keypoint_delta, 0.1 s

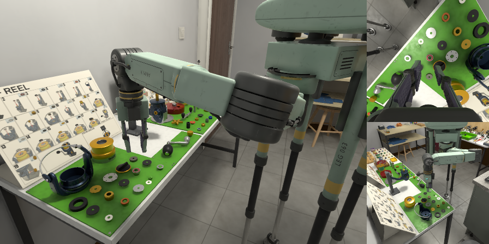R -142 328 566, -1 100 0, -95 -1 -31, 32. Base. Camera 431, 0 41 91, 100 -1 0

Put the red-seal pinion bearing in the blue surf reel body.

R499519498 B500500500
